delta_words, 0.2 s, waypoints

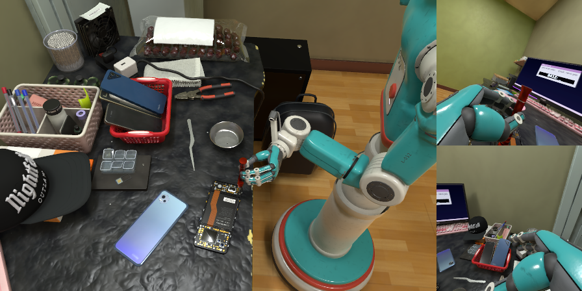R 66 288 688, -17 61 -77, -98 -5 17, 63, tips 10 -8 81, 14 69 82, 3 70 83, -8 70 80, -19 69 68. L 60 539 348, -96 7 -28, -25 28 93, 6, tips 13 -26 81, 13 -43 84, 2 -41 84, -8 -38 80, -14 -26 40. Camera 632, 2 80 60, 100 -2 0

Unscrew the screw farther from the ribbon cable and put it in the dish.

R left 1 tipaway 0 L up 7 cw 2 close 6t498487494i500511497m500506498r500501500l501500500
